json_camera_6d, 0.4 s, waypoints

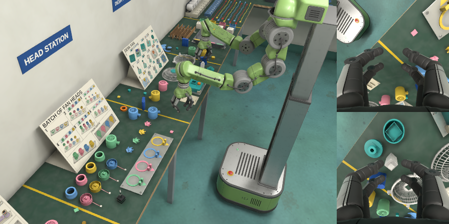R 248 -384 2187, -3 77 64, -90 26 -35, 33, tips 19 -25 147, 18 25 147, -18 25 146, -18 -25 146. L 75 -24 1698, -3 76 64, -92 23 -31, 38, tips 18 27 146, 18 -27 147, -18 -27 146, -18 27 146. Base. Camera 1197, 3 -77 -64
{"right": {"position": [0.248, -0.384, 2.187], "rotation": [0.436, 0.589, -0.680, -0.899, 0.258, -0.353], "gripper": 0.033, "thumb": [0.019, -0.025, 0.147], "index": [0.018, 0.025, 0.147], "middle": [-0.018, 0.025, 0.146], "ring": [-0.018, -0.025, 0.146]}, "left": {"position": [0.075, -0.024, 1.698], "rotation": [0.383, 0.604, -0.699, -0.923, 0.228, -0.309], "gripper": 0.038, "thumb": [0.018, 0.027, 0.146], "index": [0.018, -0.027, 0.147], "middle": [-0.018, -0.027, 0.146], "ring": [-0.018, 0.027, 0.146]}, "base": [0.000, 0.000, 0.000]}

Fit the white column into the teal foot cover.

{"right": {"position": [0.248, -0.384, 2.187], "rotation": [0.437, 0.589, -0.680, -0.899, 0.259, -0.354], "gripper": 0.034, "thumb": [0.019, -0.025, 0.147], "index": [0.018, 0.025, 0.147], "middle": [-0.018, 0.025, 0.146], "ring": [-0.018, -0.025, 0.146]}, "left": {"position": [0.058, 0.034, 1.607], "rotation": [0.776, 0.421, -0.470, -0.631, 0.484, -0.607], "gripper": 0.038, "thumb": [0.018, 0.027, 0.146], "index": [0.018, -0.027, 0.146], "middle": [-0.018, -0.028, 0.146], "ring": [-0.018, 0.027, 0.146]}, "base": [0.000, 0.000, 0.000]}
